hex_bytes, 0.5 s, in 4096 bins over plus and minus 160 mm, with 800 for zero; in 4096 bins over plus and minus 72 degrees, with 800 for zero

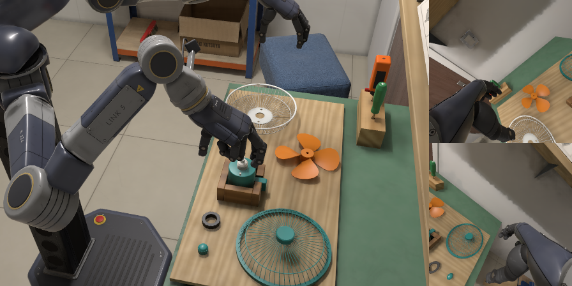R 27 661 661, 0 100 0, 98 0 -20, 82, tips 15 -3 124, 23 93 126, 6 96 125, -10 40 67, -21 39 60. L 175 710 1128, 3 100 -2, -96 4 27, 83, tips 15 2 124, 21 -94 125, 4 -96 125, -12 -97 122, -28 -97 106. Base. Camera 1052, 0 69 72, 100 0 0

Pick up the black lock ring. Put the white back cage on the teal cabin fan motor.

9CD712CC38057FE75B5D28058818087FE7838027FF7677FA8027FD7F37FE8067F3573A42B9C92689899997680171A8007FF8EB7FF8018FB8008018FE80080A8F1819800800800
